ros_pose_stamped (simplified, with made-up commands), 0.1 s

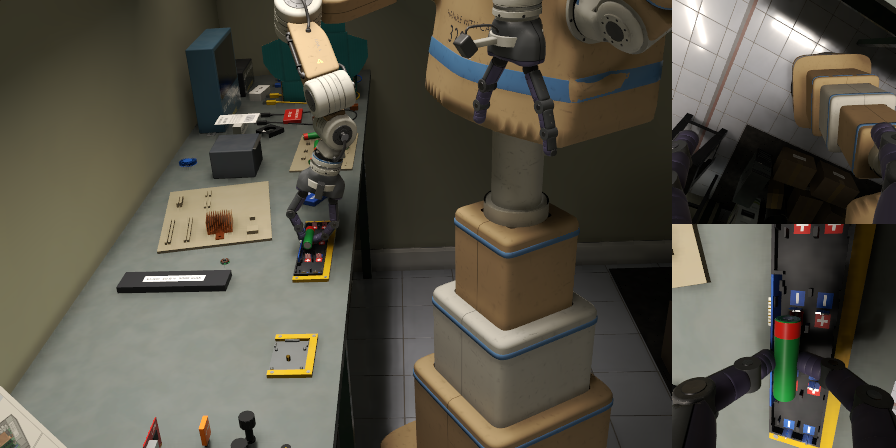R 385 -164 38, 26 -15 -95, -83 47 -30, 12, tips 0 -13 146, 0 16 146. L 260 306 374, 0 0 -100, 0 -100 0, 126, tips 0 75 146, 0 -74 147. Base. Camera 853 1050 730, -35 -81 -46, -90 43 -8
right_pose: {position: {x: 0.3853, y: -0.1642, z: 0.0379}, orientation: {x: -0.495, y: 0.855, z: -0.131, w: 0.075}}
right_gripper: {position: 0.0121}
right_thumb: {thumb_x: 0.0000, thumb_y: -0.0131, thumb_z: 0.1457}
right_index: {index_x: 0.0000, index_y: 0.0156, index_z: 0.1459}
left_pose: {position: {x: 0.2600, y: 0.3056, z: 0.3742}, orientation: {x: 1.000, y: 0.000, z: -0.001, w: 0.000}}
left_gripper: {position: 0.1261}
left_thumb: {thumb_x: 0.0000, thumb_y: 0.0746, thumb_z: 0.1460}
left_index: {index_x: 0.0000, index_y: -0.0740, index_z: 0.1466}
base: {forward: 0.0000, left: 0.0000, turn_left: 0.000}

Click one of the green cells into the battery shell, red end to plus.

right_pose: {position: {x: 0.3847, y: -0.1643, z: 0.0327}, orientation: {x: -0.497, y: 0.855, z: -0.130, w: 0.075}}
right_gripper: {position: 0.0000}
right_thumb: {thumb_x: 0.0000, thumb_y: 0.0034, thumb_z: 0.1380}
right_index: {index_x: 0.0000, index_y: -0.0081, index_z: 0.1344}
left_pose: {position: {x: 0.2599, y: 0.3055, z: 0.3742}, orientation: {x: 1.000, y: 0.000, z: 0.000, w: 0.000}}
